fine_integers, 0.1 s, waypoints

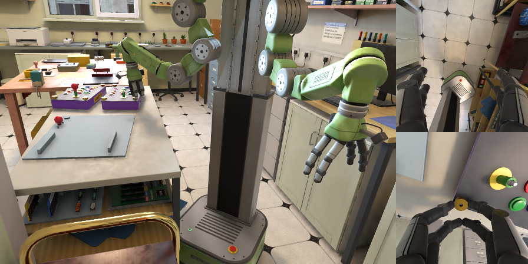R 71 -512 75, -13 7 -99, -52 -86 1, 22, tips 18 -20 146, 18 18 146, -18 7 142, -18 -6 142. L 417 462 138, 0 0 -100, 79 -62 0, 126, tips 18 74 147, 18 -74 147, -18 -74 147, -18 74 147. Base. Camera 1109 442 494, -80 -45 -41, -50 86 3
7067,-51225,7471,-29879,8339,2165,2207,1786,-2011,14579,1842,1796,14645,-1842,652,14181,-1842,-641,14164,41692,46180,13833,-28240,-13761,24,12610,1842,7400,14657,1842,-7406,14655,-1842,-7405,14655,-1842,7408,14654,0,0,0

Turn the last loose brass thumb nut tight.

7054,-51032,7479,-29654,8845,2015,2339,1813,-1947,14534,1842,1928,14601,-1842,752,14081,-1842,-741,14064,41679,46214,13822,-28277,-13780,4,12610,1842,7400,14657,1842,-7406,14655,-1842,-7405,14655,-1842,7408,14654,-4,48,5
